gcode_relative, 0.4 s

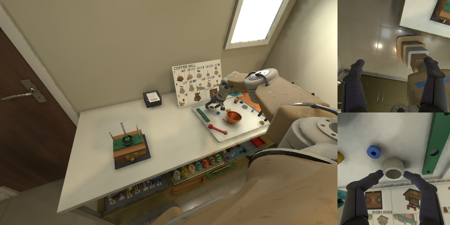R 455 -699 37, 35 -20 -91, 50 87 0, 42, tips 0 -30 145, 0 28 146. L 317 297 438, 0 0 -100, 0 -100 0, 126, tips 0 75 146, 0 -74 147. Base. Head -36 42. Camera 88 -51 593, 60 -43 -67, -58 -81 0

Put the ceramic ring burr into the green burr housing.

T1 G91 G1 X1.2 Y33.4 Z32.9 A0.0 B-0.1 C5.3 S26.3
T1 M100 (thumb) 0.0 2.1 -0.5
T1 M100 (index) 0.0 -1.5 -0.6
